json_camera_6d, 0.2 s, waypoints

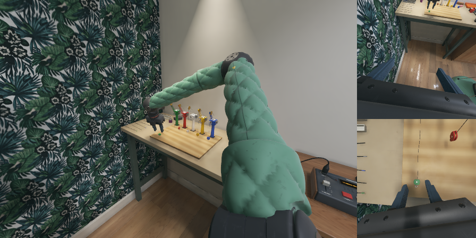R -135 73 987, 14 76 64, 91 15 -38, 44. L -619 122 439, 41 38 83, 77 33 -54, 110. Camera 476, 1 -93 -37
{"right": {"position": [-0.135, 0.073, 0.987], "rotation": [0.381, -0.636, 0.671, 0.914, 0.150, -0.377], "gripper": 0.044}, "left": {"position": [-0.619, 0.122, 0.439], "rotation": [0.479, -0.864, 0.153, 0.774, 0.333, -0.539], "gripper": 0.110}}

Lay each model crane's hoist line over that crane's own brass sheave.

{"right": {"position": [-0.135, 0.073, 0.988], "rotation": [0.381, -0.636, 0.671, 0.914, 0.150, -0.377], "gripper": 0.044}, "left": {"position": [-0.619, 0.122, 0.440], "rotation": [0.479, -0.864, 0.153, 0.773, 0.332, -0.540], "gripper": 0.110}}
